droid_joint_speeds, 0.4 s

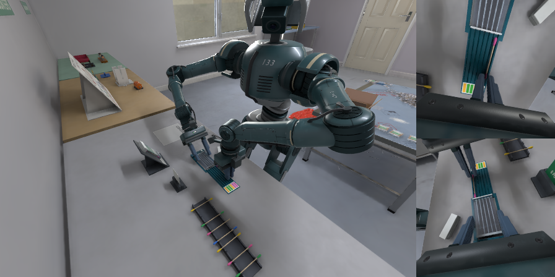R joints 75 38 -100 106 -85 35 -33, 406 12 26, 0 69 -72, 100 1 0, 51. L joints 93 44 -112 116 -97 70 -16, 385 164 21, -1 -1 -100, -100 0 1, 9. Torso joints 442. Base. Camera 718 544 558, -44 -68 -58, -83 56 -4

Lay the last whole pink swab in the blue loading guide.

[0.00, 0.00, 0.00, 0.00, 0.00, 0.00, 0.00, 0.61, 0.12, 0.15, 0.07, 0.02, 0.12, 0.11, 0.11, 0.92, 0.000, 0.000, 0.000, 0.000]
